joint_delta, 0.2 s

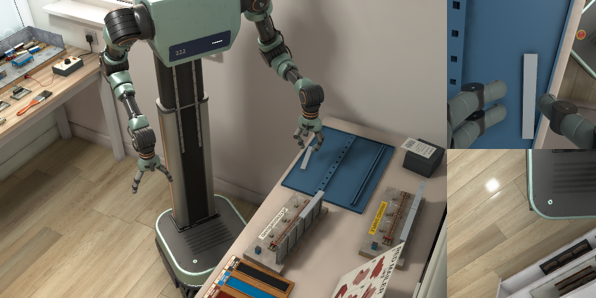R joints -49 1 107 0 -58 -90, 99 -241 769, 0 0 -100, -1 100 0, 126, tips 0 -75 146, 12 74 147, -12 74 147. L joints -17 23 111 21 -91 48, 331 333 890, 2 1 -100, -77 -64 -2, 26, tips 0 23 146, 12 -21 147, -12 -21 147. Torso joints 881. Base. Camera 1540 -603 2139, -70 33 -64, 46 89 -4

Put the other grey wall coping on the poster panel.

L436566521550555549499t500500500i500500500m500500500 B500500500
